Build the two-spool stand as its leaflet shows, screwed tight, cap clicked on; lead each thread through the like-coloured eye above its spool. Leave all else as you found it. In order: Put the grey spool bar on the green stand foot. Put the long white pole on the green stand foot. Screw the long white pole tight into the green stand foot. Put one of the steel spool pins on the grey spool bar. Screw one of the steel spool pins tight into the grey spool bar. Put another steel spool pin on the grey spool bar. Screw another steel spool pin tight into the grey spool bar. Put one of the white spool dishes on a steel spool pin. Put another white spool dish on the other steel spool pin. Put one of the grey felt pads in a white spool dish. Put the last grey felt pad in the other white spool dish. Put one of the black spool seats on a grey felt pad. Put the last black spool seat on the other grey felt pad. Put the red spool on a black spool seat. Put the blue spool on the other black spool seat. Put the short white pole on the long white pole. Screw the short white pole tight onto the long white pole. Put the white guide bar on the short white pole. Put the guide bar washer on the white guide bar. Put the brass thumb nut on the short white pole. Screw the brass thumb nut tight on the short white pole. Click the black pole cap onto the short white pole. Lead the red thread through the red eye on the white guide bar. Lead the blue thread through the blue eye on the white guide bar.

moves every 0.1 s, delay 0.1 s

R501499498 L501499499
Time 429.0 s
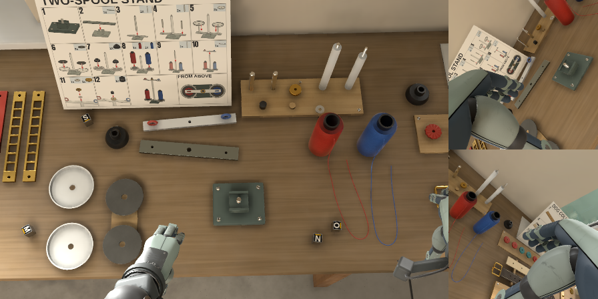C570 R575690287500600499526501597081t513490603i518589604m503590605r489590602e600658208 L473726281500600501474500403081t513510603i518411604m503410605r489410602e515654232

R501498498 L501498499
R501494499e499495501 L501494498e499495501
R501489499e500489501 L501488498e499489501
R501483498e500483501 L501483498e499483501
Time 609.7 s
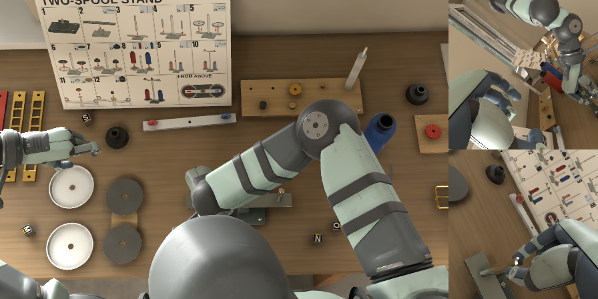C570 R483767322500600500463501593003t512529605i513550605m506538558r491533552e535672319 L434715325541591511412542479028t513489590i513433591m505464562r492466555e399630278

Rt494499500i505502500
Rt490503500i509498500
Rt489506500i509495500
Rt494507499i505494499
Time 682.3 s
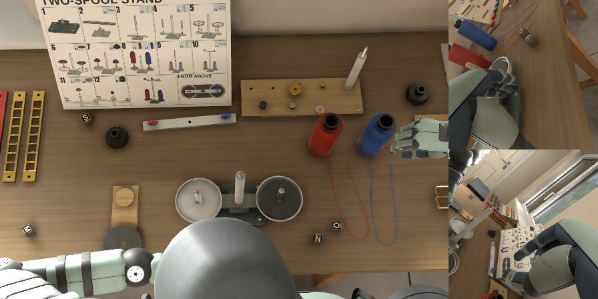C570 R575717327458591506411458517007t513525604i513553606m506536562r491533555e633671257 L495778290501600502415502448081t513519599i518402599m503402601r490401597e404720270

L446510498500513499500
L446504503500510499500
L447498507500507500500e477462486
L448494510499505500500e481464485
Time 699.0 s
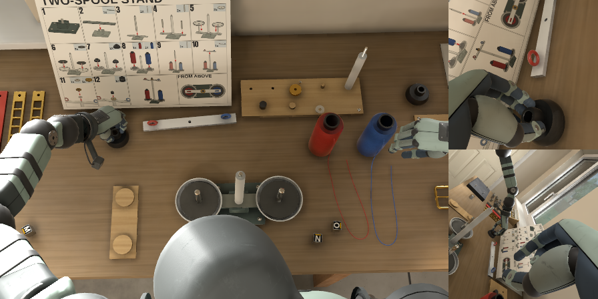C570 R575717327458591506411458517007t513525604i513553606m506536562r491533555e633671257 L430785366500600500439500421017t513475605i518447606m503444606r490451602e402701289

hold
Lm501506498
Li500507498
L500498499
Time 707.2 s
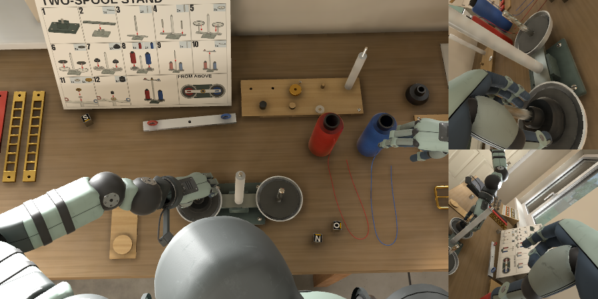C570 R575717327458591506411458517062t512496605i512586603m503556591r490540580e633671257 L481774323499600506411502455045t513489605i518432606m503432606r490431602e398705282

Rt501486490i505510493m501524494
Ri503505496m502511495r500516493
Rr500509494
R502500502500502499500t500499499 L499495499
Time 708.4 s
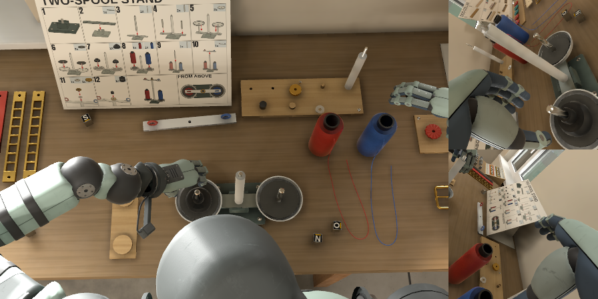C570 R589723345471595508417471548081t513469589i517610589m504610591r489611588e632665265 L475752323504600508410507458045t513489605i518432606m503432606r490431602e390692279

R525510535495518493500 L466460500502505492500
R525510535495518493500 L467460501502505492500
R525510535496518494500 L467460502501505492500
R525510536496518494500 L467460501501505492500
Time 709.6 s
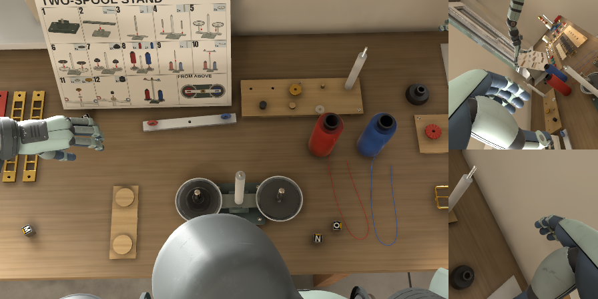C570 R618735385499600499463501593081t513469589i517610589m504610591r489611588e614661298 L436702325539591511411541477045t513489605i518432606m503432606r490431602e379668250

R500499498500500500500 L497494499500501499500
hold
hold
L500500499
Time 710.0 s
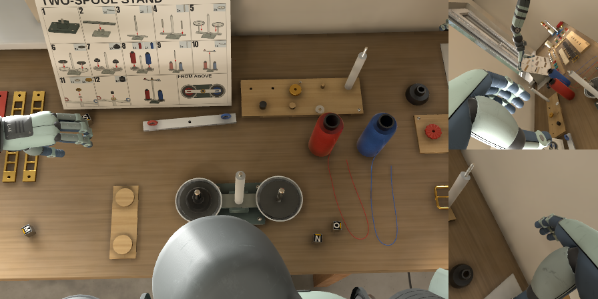C570 R618735385500600499464501593081t513469589i517610589m504610591r489611588e614661299 L433698325541590511412543479045t513489605i518432606m503432606r490431602e379667250

hold
hold
hold
R500499498
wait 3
R500504499e499508502 L500504498e500505501
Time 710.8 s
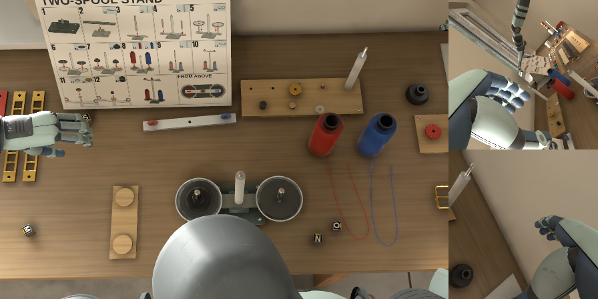C570 R618735385500600499463501593081t513469589i517610589m504610591r489611588e614661299 L433698325541590511412543479045t513489605i518432606m503432606r490431602e379667250

R500512499e499516502 L500512498e500513501
R500521498e499522502 L500521499e500520502
R500525499e498524502 L500526500e500522502
R500523499e498523502 L500524499e500521502
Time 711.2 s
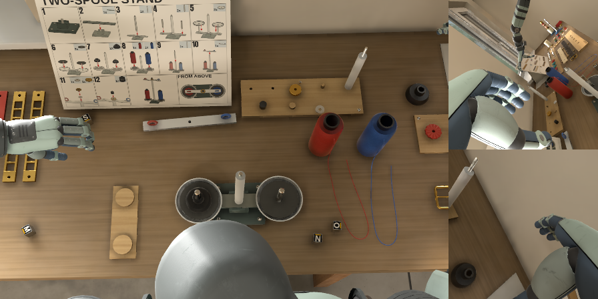C570 R618740385500600499463501593081t513469589i517610589m504610591r489611588e614667299 L433704324541590511412543479045t513489605i518432606m503432606r490431602e379672250

R500520499e499521502 L500520499e500520501
R500518498e499520501 L501518498e500520501
R500515498e499519501 L501515498e500521502
R500508499e499513501 L500508498e500516502
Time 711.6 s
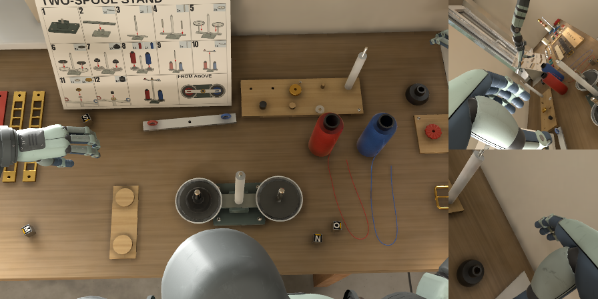C570 R618750385500600499463501593081t513469589i517610589m504610591r489611588e614676299 L433713325541590511412543479045t513489605i518432606m503432606r490431602e379680250

hold
hold
hold
hold
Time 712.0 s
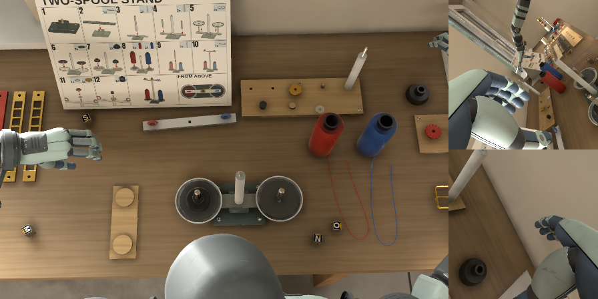C570 R618752385500600499463501593081t513469589i517610589m504610591r489611588e614679299 L433715325541590511412543479045t513489605i518432606m503432606r490431602e379684250

R499508501500503500500t500501501i500499501m500499501r500499501
R499518505500507500500t500504505i500496504m500496504r500495504
R498531509500512500500t500508507i500492507m500492507r500492506
R497539512500515500500t500510508i500490508m500490508r500490508
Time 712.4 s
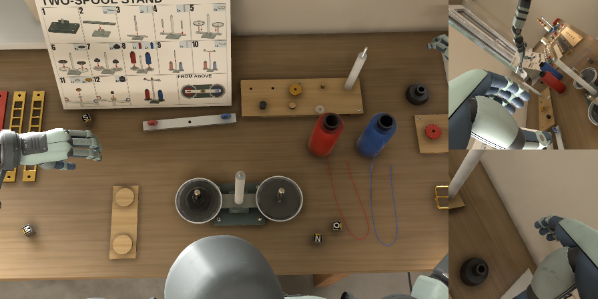C570 R618756386500600499468501595081t513470590i517609591m504609592r489610589e613681300 L433715324541590511412543479045t513489605i518432606m503432606r490431602e379684250

R497542513500516499500t500509506i500489508m500489508r500489508
R497540512501516499500t500506504i500489507m500489507r500488508
R498532509501513500500t500504503i500488507m500488506r500488506
R499521505501508500500t500504502i500488505m500488503r500488504
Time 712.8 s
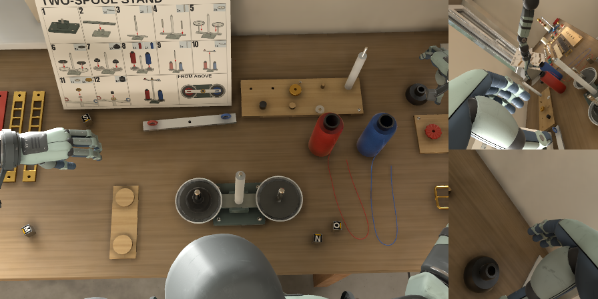C570 R616773392500600498490502599081t513481598i517597600m504597602r489597598e607692306 L433715325541590511412543479045t513489605i518432606m503432606r490431602e379684250

R499509502501504500500t500505503i500488503m500488502r500489502
Rt500507503i500490501m500489500r500490500
Rt500507503i500492500m500490500r500490500
Rt500509503i501492500m500490500r500489500
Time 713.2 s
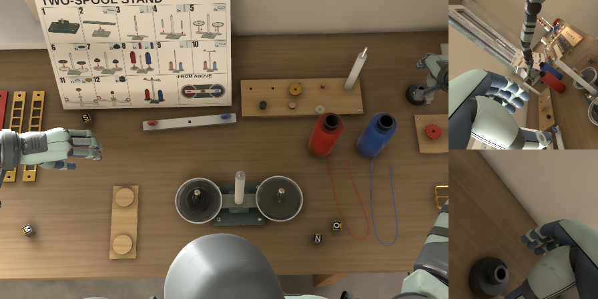C570 R616779394500600499498501600081t513486602i517582605m504582605r489583602e603697308 L433715324541590511412543479045t513489605i518432606m503432606r490431602e379684250

Rt500510501i501491500m500489500r500489500
Rt500509501i500494500m500495500r500495500
Rt500509500i500495500m500496500r500496500
Rt500509500i500497500
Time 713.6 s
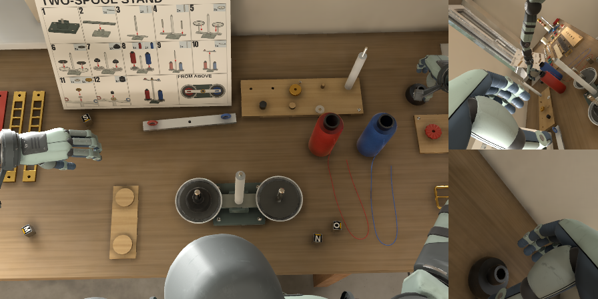C570 R616778394500600499498501600061t513498605i518572605m504570605r489571602e603697308 L433715324541590511412543479045t513489605i518432606m503432606r490431602e379684250

Rt500510500
R500501499t500503500i500497500m500498500
R501506498i500499500m500499500
R501511498t500502500
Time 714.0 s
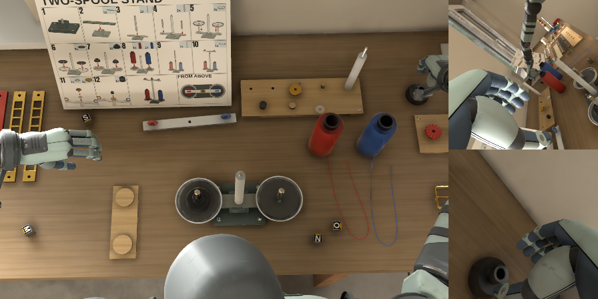C570 R616779394500600499498501600049t513507605i518568605m504569605r489569602e603698308 L433715324541590511412543479045t513489605i518432606m503432606r490431602e379684250

R501514498i500499500
R500514498t500507500i500497500m500499500
R501513498t500502500i500501500m499500500
R500511498
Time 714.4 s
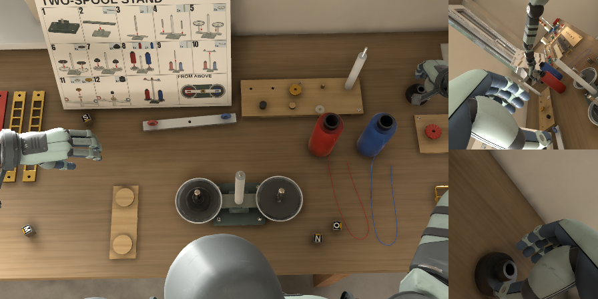C570 R617784393500600499498501600046t513509605i518567605m504568605r489569602e600702309 L433715325541590511412543479045t513489605i518432606m503432606r490431602e379684250

R500506498m500501500
R500501498500500500500
R500499498
Rt500502500i500498500m500498500r500498500
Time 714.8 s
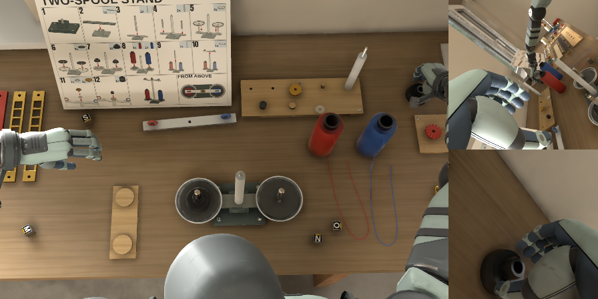C570 R617787393500600499498501600046t513510605i518569605m503569605r489569602e598706310 L433715325541590511412543479045t513489605i518432606m503432606r490431602e379684250

Rt500505500i500495500m500495500r500495500
Rr500495500
Rt500505500i500495500m500495500r500495500
Rt500504500i500495500m500495500r500495500
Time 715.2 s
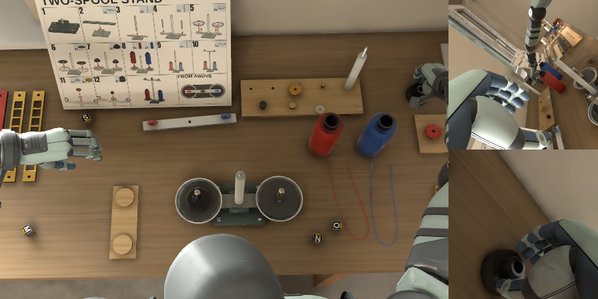C570 R617787393500600499498501600039t513514605i518565605m504565605r490565602e598706310 L433715324541590511412543479045t513489605i518432606m503432606r490431602e379684250

Rt500504500i500495500m500495500r500495500
Rt500504500i500495500m500495500r500495500
Rt500504500i500495500m500496500r500495500
Rt500505500i500495500m500496500r500495500
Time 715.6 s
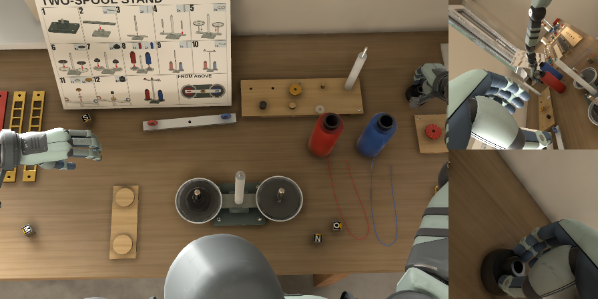C570 R617787393500600499498501600029t513518605i518559605m504559605r490559602e598706310 L433715324541590511412543479045t513489605i518432606m503432606r490431602e379684250

Rt500505500i500495500m500495500r500495500
Rt500505500i500495500r500495500
Rt500500499i500499500m500495500r500495500
Rt500504499i500498500m500500499r500496500
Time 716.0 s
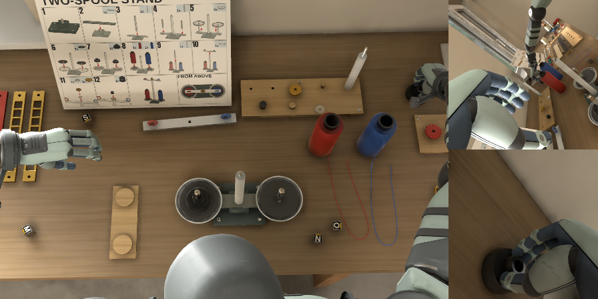C570 R617787393500600499498501600020t513522605i518554606m504555605r490553602e598706310 L433715324541590511412543479045t513489605i518432606m503432606r490431602e379684250

Rt500509498i500496499m500499499
Rt501514497i499494498m500499499
Rm500497499
Ri499493498m500495499r500499500
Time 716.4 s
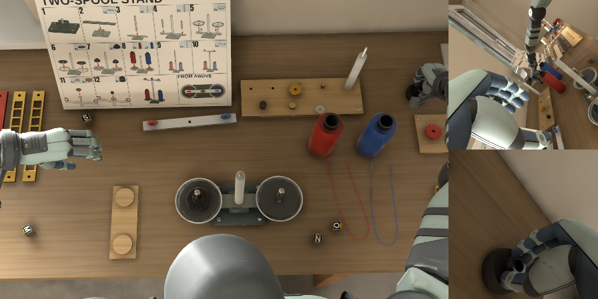C570 R617787393500600499498501600018t513524604i518554606m503555605r490550602e598706310 L433715324541590511412543479045t513489605i518432606m503432606r490431602e379684250

Rt500507498i500494498m500496499
Rr500499500
Rt500508498
Ri500495499
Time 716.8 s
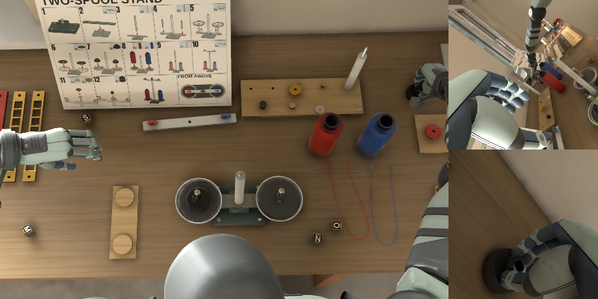C570 R617787393500600499498501600018t513523604i518553605m503554605r490549602e598706310 L433715324541590511412543479045t513489605i518432606m503432606r490431602e379684250

hold
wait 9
R500489498
R499478498
R498469495500499500500
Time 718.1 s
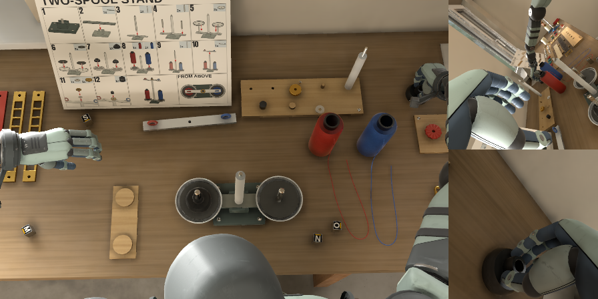C570 R617786393500600499498501600018t513523604i518553605m503554605r490548602e599704309 L433715325541590511412543479045t513489605i518432606m503432606r490431602e379684250

R494466490
R487462482500497500500t501510498e529465480
R480460474500495500500e531467473 Le500502504
R477459469500494500500t501511497i499494498m501496498e529471469
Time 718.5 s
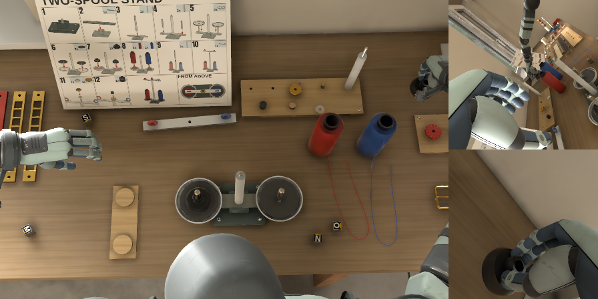C570 R614773390500600499496501600018t513523605i518553605m503554605r490548602e610690304 L433715325541590511412543479045t513489605i518432606m503432606r490431602e379684250

R476460467500494500500t500511497i499493498
R477462465499493500500
R478464463499493501500
R478464463499493501500
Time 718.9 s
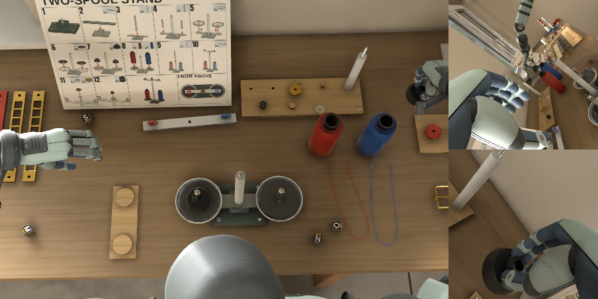C570 R604756376501600499487501599017t513524605i518553605m504555605r490548602e621679290 L433715324541590511412543479045t513489605i518432606m503432606r490431602e379684250

R478464463499493500500
R474468467499493500500
R471473472499494500500
R474481481499495500500
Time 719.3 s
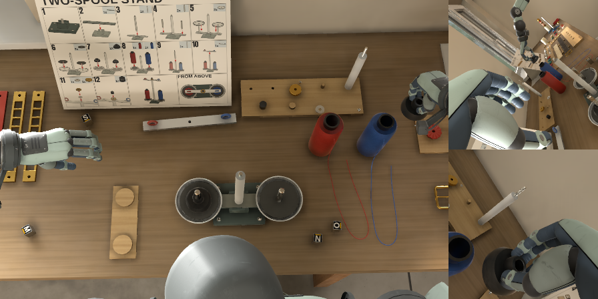C570 R595741361501600499477501597017t513524605i518553605m504555605r490548602e627675277 L433715324541590511412543479045t513489605i518432606m503432606r490431602e379684250

R481488489500496501500 L500500500
R490495495t501509498i499494498m500496499
R497498498t500508498i499495498
R500499499499500500500
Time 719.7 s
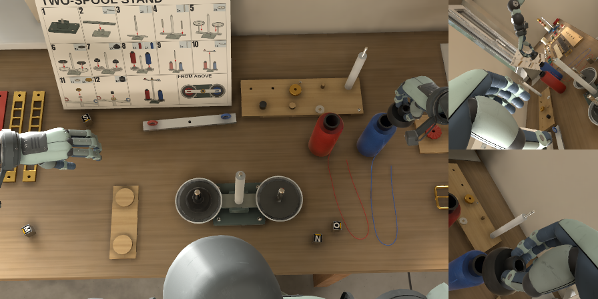C570 R586736356500600499471501596018t513524605i518553605m504555605r490548602e628674275 L433715325541590511412543479045t513489605i518432606m503432606r490431602e379684250

hold
hold
hold
hold
hold
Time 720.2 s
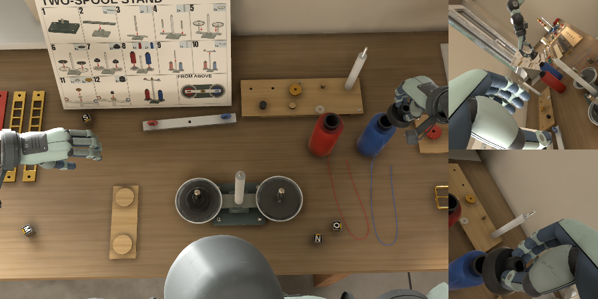C570 R586736356500600498471502596018t513523605i517553605m504554605r490548602e628673276 L433715325541590511412543479045t513489605i518432606m503432606r490431602e379684250

R500500499
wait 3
R501497499 L500497499
R501491499e500493501 L501490499e500493501
R500482499e500484501 L501482499e500484501
R500475499e500478501 L500476498e500478501
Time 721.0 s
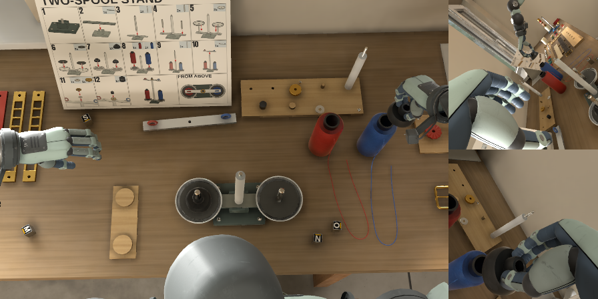C570 R586734356500600498471502596018t513523605i517553605m504554605r490548602e628672276 L433714325541590510412543479045t513489605i518432606m503432606r490431602e379683250

R500473499e499476501 L500473498e500478502
R500474499e499477501 L500474499e500479502
R500478499e499478501 L500479499e500480502
R500485499e500481501 L500485499e500481501
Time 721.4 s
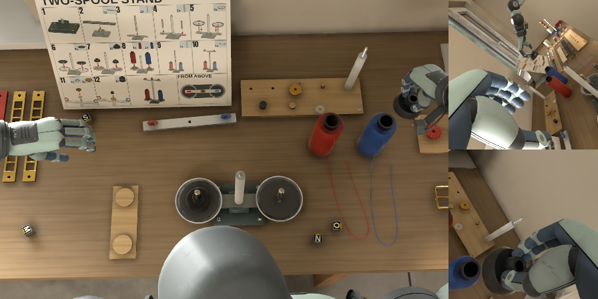C570 R586723356500600498471502596018t513523605i517553605m504554605r490548602e627663276 L433703324541590511412543479045t513489605i518432606m503432606r490431602e379674250

Ri500496499e500488501 Le500488500
hold
hold
hold
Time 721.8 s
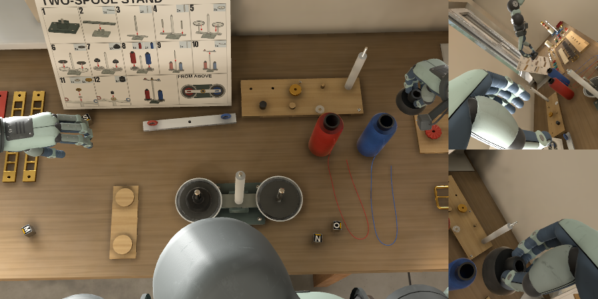C570 R586720356500600498471502596018t513523605i517553605m504554605r490548602e627658276 L433700325541590511412543479045t513489605i518432606m503432606r490431602e379668250

hold
R493502494501497500500
R484507489501493500500
R474513484500489500500
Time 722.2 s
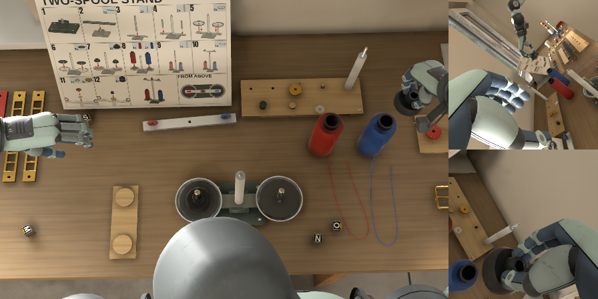C570 R584721355500600499469501595018t513523605i517553605m504554605r490548602e628658276 L433699325541590511412543479045t513489605i518432606m503432606r490431602e379668250

R466517480500486500500
R461520477500484500500
R459521476500483500500
R459521475500482500500
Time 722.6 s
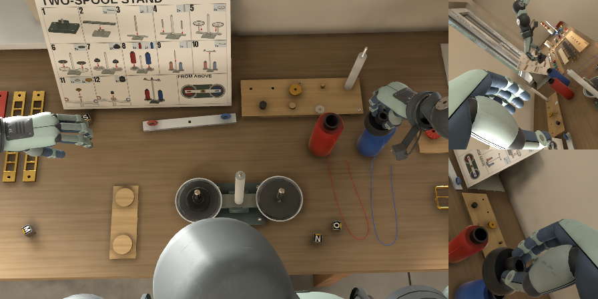C570 R570728347501600499450501586018t513523605i517553605m504554605r490548602e627659277 L433699325541590511412543479045t513489605i518432606m503432606r490431602e379668250

R459521475500482500500
R459520475500483501500
R459520475500483501500e488506523
R459521476500483500500
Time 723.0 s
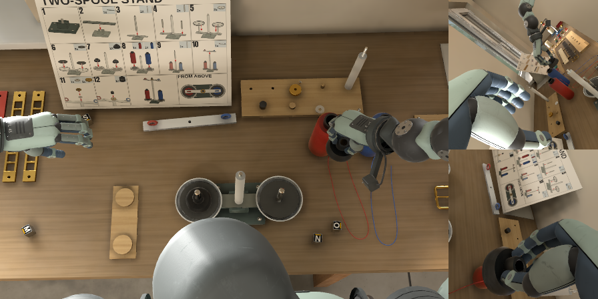C570 R552737337501600499429501571018t513523605i517553605m504554605r490548602e624660284 L433699325541590511412543479045t513489605i518432606m503432606r490431602e379668250

R458521476500482500500
R459520476500482501500
R461520477500484501500
R470519481500487500500
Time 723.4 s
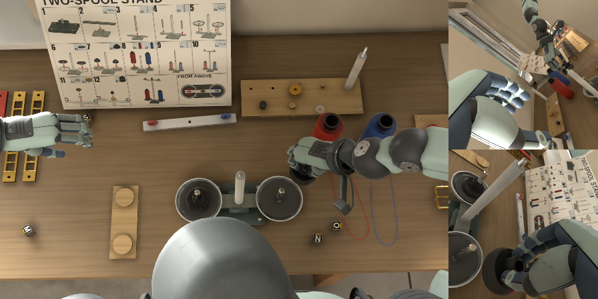C570 R534746327501600499413501550018t513523605i517553605m504554605r490548602e616662297 L433699325541590511412543479045t513489605i518432606m503432606r490431602e379668250

R479517486501491500500
R490516492501495501500
R497515496500498501500e496514505
R501509499e500509500
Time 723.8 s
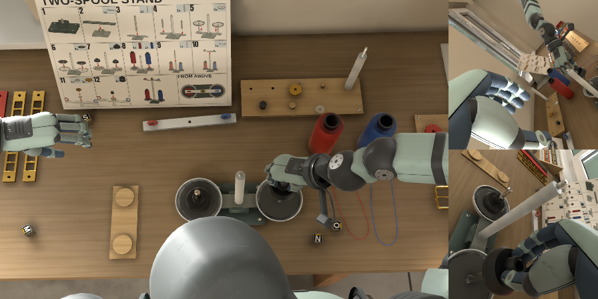C570 R526754322501600500408501540018t513523605i517553605m504554605r490548602e609667305 L433699325541590511412543479045t513489605i518432606m503432606r490431602e379668250

hold
Rt499508498i500496499
hold
hold
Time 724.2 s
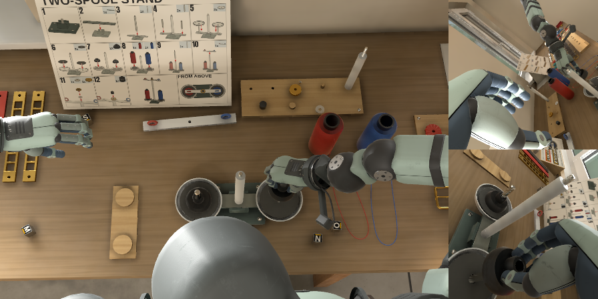C570 R526755322500600499408501540018t513523605i517553605m504554605r490548602e609669305 L433699325541590511412543479045t513489605i518432606m503432606r490431602e379668250

R502499498
R503500498
R503501498
R502503498
